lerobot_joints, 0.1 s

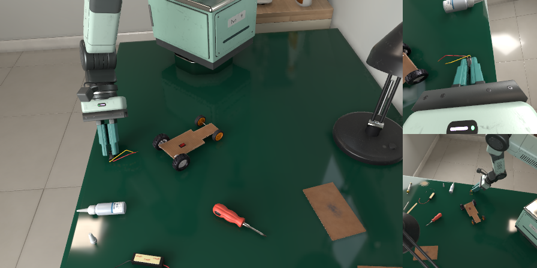R joints -31 67 -27 119 -45 -57 -156, 462 119 780, 42 47 -78, 75 -67 0, 11. Camera 692 661 1347, -50 -51 -70, -67 74 -5
{"j1.pos": -31.3, "j2.pos": 67.5, "j3.pos": -27.0, "j4.pos": 119.1, "j5.pos": -45.1, "j6.pos": -57.3, "j7.pos": -156.2, "grip.pos": 11}

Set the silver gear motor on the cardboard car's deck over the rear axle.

{"j1.pos": -31.3, "j2.pos": 66.7, "j3.pos": -27.3, "j4.pos": 119.4, "j5.pos": -46.1, "j6.pos": -57.2, "j7.pos": -156.1, "grip.pos": 0}
